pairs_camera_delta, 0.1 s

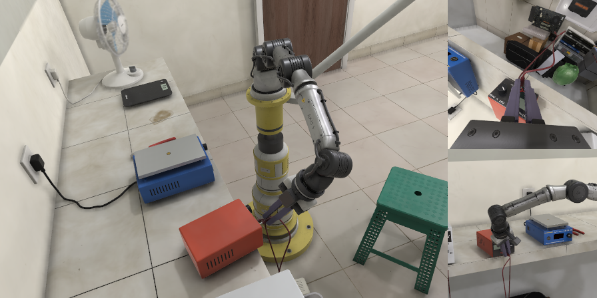R 116 174 820, -45 60 66, 51 78 -36, 8. Camera 701, -12 -77 -63

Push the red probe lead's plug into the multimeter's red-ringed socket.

position x=+0 y=+0 z=+0 grip=-8
